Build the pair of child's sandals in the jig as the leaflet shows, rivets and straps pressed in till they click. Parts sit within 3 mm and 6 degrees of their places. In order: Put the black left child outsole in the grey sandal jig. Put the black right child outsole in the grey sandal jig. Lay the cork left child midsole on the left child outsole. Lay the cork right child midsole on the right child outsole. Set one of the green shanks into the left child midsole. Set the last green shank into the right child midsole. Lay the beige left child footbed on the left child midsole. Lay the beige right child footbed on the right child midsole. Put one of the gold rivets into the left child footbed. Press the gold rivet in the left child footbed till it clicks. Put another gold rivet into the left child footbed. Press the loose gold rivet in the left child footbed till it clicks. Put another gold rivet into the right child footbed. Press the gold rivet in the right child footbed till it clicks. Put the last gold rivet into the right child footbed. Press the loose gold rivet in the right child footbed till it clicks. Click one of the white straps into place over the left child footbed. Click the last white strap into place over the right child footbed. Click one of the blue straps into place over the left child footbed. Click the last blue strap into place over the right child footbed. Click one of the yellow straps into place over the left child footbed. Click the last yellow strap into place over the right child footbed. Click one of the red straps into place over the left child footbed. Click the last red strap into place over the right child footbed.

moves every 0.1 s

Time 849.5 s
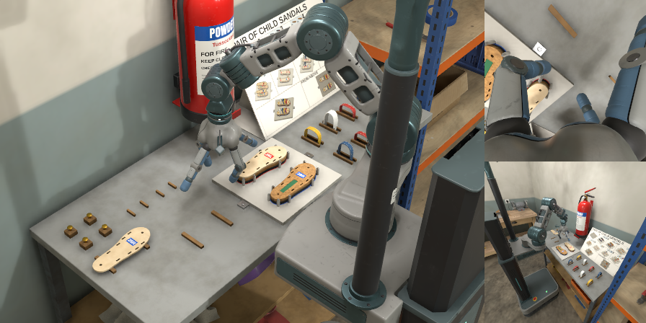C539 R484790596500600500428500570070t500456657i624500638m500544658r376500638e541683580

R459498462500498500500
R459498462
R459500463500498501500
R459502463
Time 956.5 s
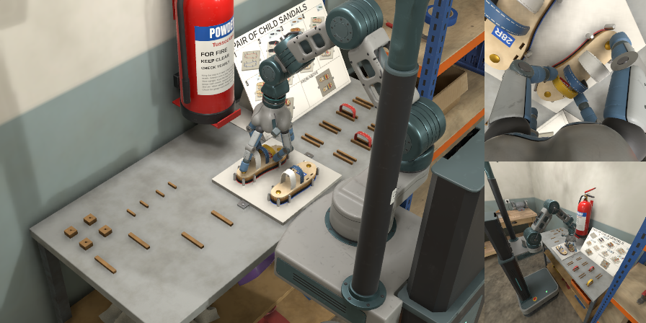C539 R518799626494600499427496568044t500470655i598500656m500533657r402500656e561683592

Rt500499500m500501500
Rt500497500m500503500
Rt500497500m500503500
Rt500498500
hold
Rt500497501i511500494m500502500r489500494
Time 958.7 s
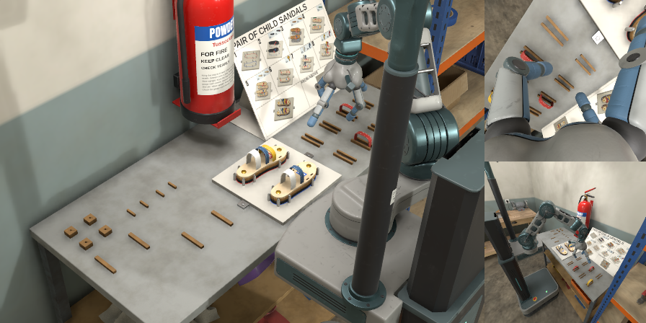C539 R571784655496600499427498568063t500459657i624500638m500541657r376500638e589682596

R549503529501500498500
R549505529
R549506528
R549507528501500498500e519521518
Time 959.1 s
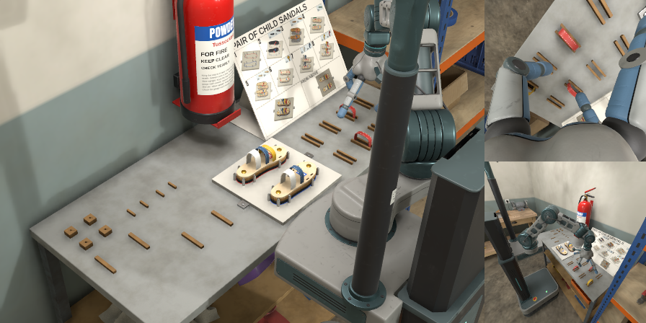C539 R590785666497600499427499568063t500459657i624500638m500541657r376500638e597687604

R549509528
R548510527
R543510525501501499500
R528513517
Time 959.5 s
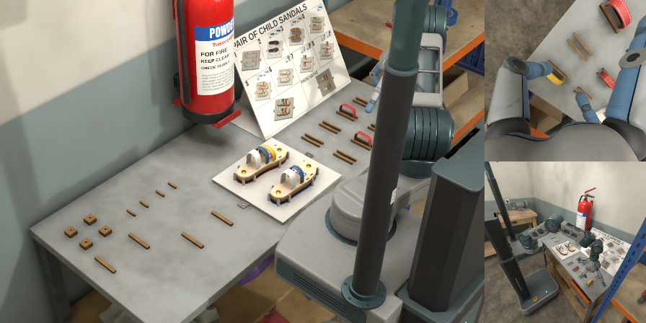C539 R613790679499600499427499568063t500459657i624500638m500541657r376500638e605698613

R513515508
R504511503
hold
R499500500500500499500
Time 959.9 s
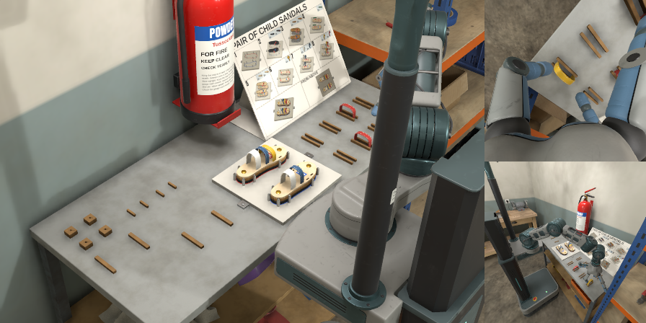C539 R617794681499600500427499568063t500459657i624500638m500541657r376500638e606701615

hold
hold
R500508500
R500516500500499500500
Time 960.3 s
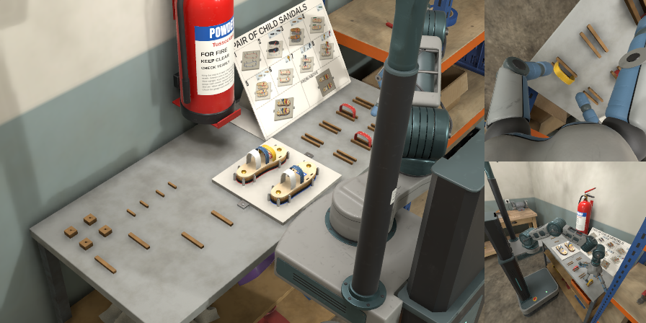C539 R616795681500600500427500568063t500459657i624500638m500541657r376500638e606702616

R499520500
R499518500
R500514499
R500511500
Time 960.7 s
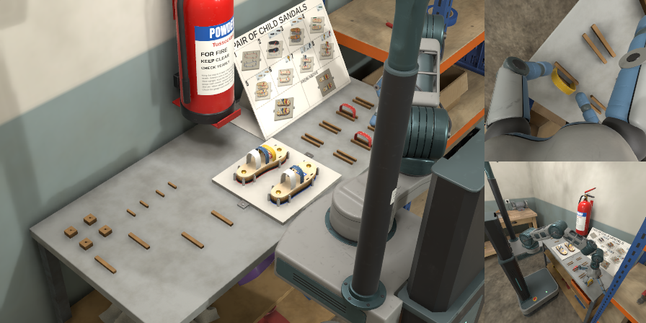C539 R616802681500600500426500568063t500459657i624500638m500541657r376500638e606705618

R500507500
hold
hold
Rt500505500m500495500
hold
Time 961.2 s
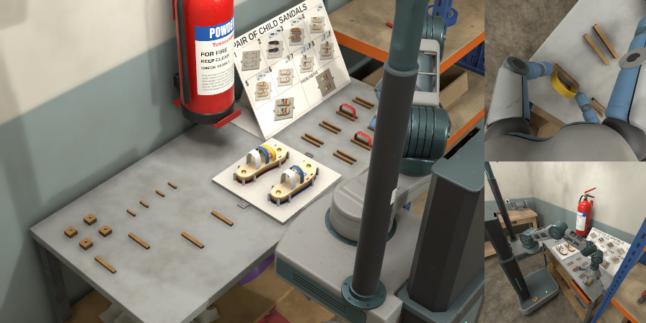C539 R616805681500600500426500568062t500460657i624500638m500540657r376500638e606706618

Rm500495500
Rt500505500m500495500
Rm500495500
Rt500504500m500495500
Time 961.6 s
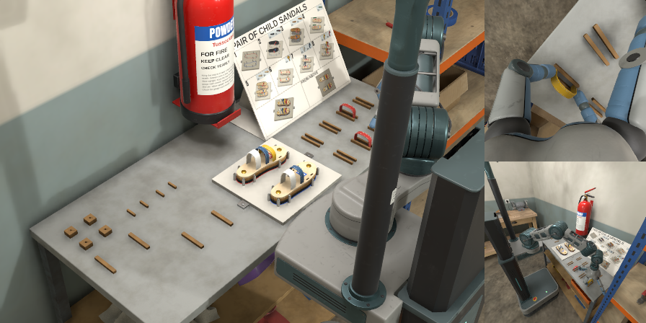C539 R616805681500600500426500568051t500465657i624500638m500535657r376500638e606706618

Rt500501500m500499500
Rt500513495i498500501m500480492r503500503
Rt500526487i495500504m500462478r506500505
Rt500533481i493500506m500451466r507500506
R500498500i493500505m500452467r507500505
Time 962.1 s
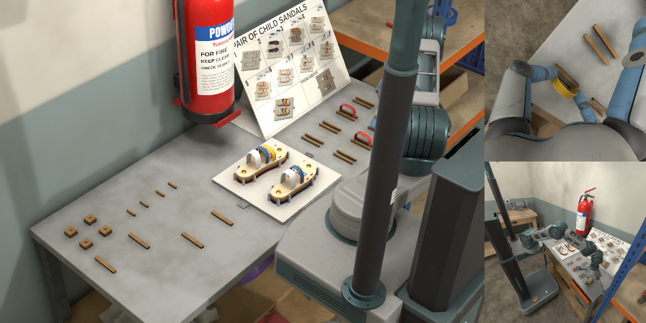C539 R616805681500600500426500568044t500469656i620500642m500532657r381500642e606706618

R500490500t500531483i493500505r507500505
R498482498i493500505m500451466r507500505e500492492
R491479491i493500505r507500505
R483479483i493500505r507500505
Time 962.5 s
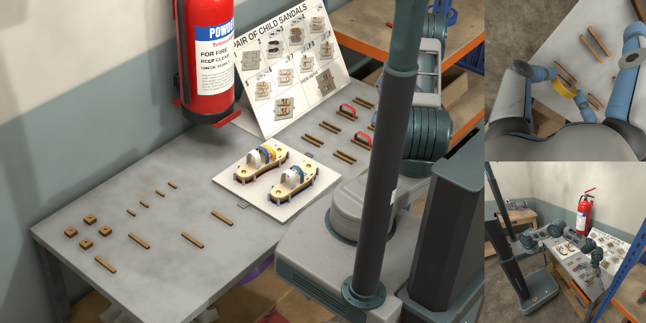C539 R615799680500600500426500568044t500470656i612500648m500532657r389500648e605702615

R472480473i493500504r507500504
R465483466500500500500i493500504r507500504
R462484462i492500504r508500504
R461486462i493500504r508500504
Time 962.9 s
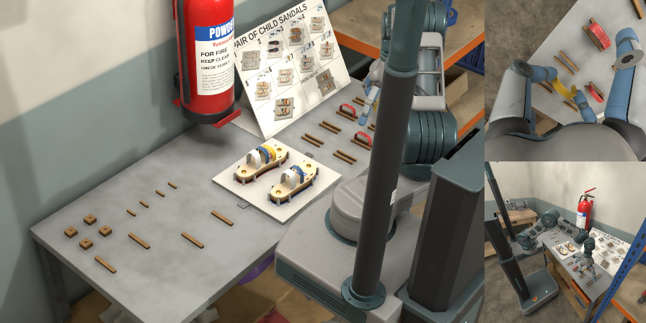C539 R603792668500600501426500568044t500470656i604500652m500532657r396500652e600689604

R461488462e487479471
R461489462e488482471
R461489461
R460491461t500530484i498500501
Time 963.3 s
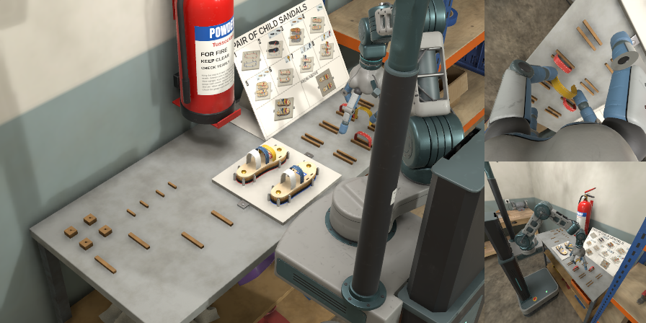C539 R584786650500600501427500568044t500470656i599500655m500532657r402500656e594680591

R459493461
R460494461
R460496461
R460497462
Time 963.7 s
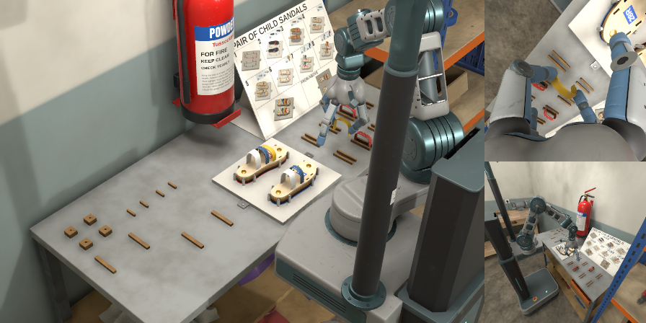C539 R567783633500600501427500568044t500470656i597500656m500532657r403500656e588674580

R460498461
R460500461e489497484
R460502461499500500500e488498487
R462504462e487499490
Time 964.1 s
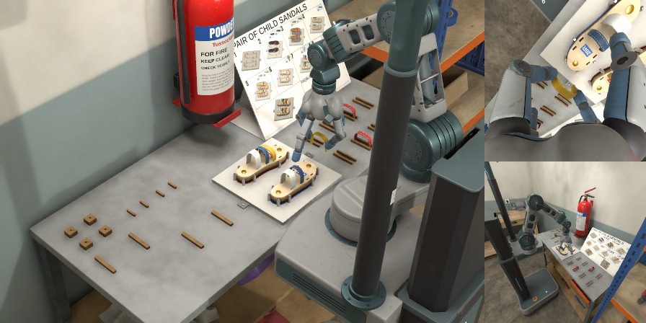C539 R549783617501600501427500568044t500470656i597500656m500532657r403500656e583671573

R468511469
R477520478
R488523489
R496522496
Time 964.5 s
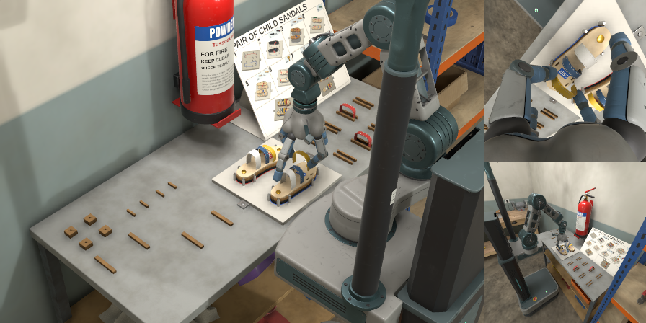C539 R539790607501600500427500568044t500470656i597500656m500532657r403500656e576673574

R500513499
R500505500
hold
hold
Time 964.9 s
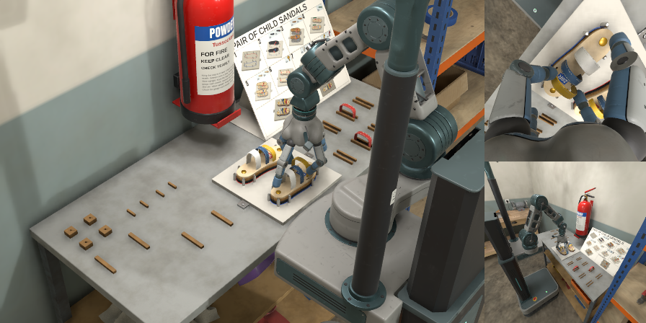C539 R539794606500600500427500568044t500470656i597500656m500532657r403500656e574674576

R501503501501501502500
R501508500502501503500
R501509500
R500508500
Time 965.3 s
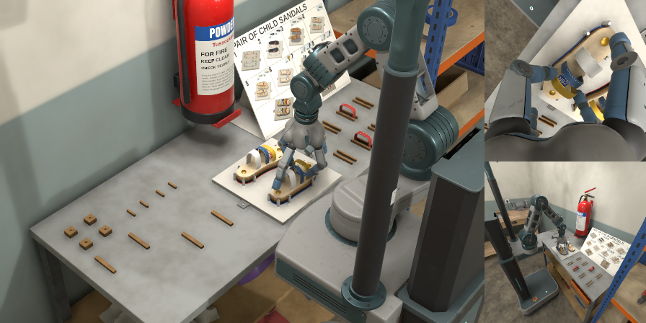C539 R539797607498600502427497568044t500470656i597500656m500532657r403500656e574675576

hold
hold
Rm500451465
hold
R500501500
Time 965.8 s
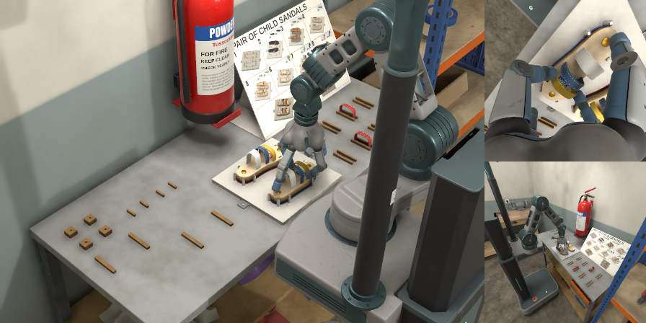C539 R539798607498600502427497568044t500469656i597500656m500532657r403500656e573675577

R500504500
R500508500
R500509501
R500511501
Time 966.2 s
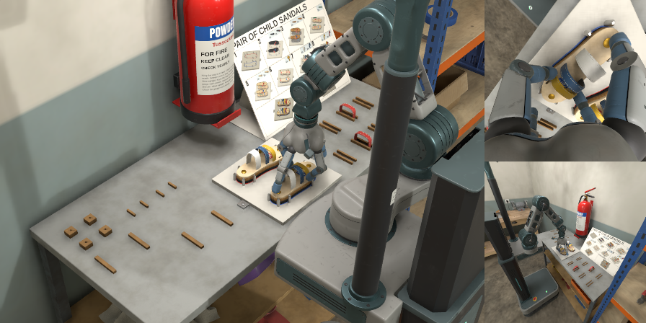C539 R539799607498600502427497568044t500469656i597500656m500532657r403500656e572676578

R500514500
R500516500t500532483m500453468
R501516500
R501514500
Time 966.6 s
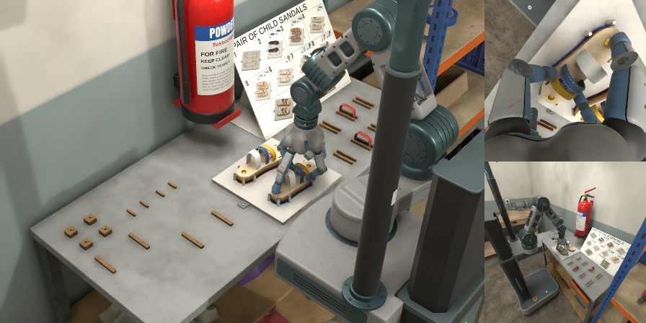C539 R539800607497600502427497569044t500469655i598500656m500532656r403500656e572676578

R500508500
R500502500
R500498500
R501495500
